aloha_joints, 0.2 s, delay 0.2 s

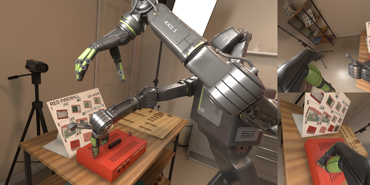R joints 79 -10 -88 34 54 -109 132, 581 -63 106, -1 0 -100, -2 -100 0, 0, tips 13 42 124, 23 47 124, 7 51 125, -10 41 60, -21 40 55. L joints 110 23 -68 72 71 -99 44, 578 123 478, 0 0 -100, -100 0 0, 96, tips 15 12 123, 21 -106 124, 4 -106 125, -13 -107 122, -28 -104 102. Torso joints 441. Base. Camera 599 616 568, -25 -93 -25, -97 23 11
[1.928, 0.401, -1.194, 1.253, 1.232, -1.728, 0.775, 1.00, 0.015, 0.012, 0.123, 0.021, -0.106, 0.124, 0.004, -0.106, 0.125, -0.013, -0.107, 0.122, -0.028, -0.104, 0.102, 1.379, -0.171, -1.536, 0.587, 0.944, -1.909, 2.299, 0.00, 0.013, 0.042, 0.124, 0.023, 0.047, 0.124, 0.007, 0.051, 0.125, -0.010, 0.041, 0.060, -0.021, 0.040, 0.055, 0.441, 0.000, 0.000, 0.000]

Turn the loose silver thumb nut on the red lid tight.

[1.929, 0.403, -1.192, 1.259, 1.233, -1.730, 0.778, 1.00, 0.015, 0.012, 0.123, 0.021, -0.106, 0.124, 0.004, -0.106, 0.125, -0.013, -0.107, 0.122, -0.028, -0.104, 0.102, 1.382, 0.049, -1.578, 1.067, 0.875, -1.824, 2.137, 0.00, 0.015, 0.050, 0.122, 0.023, 0.048, 0.125, 0.006, 0.047, 0.123, -0.010, 0.041, 0.060, -0.021, 0.041, 0.054, 0.441, 0.000, 0.000, -0.001]
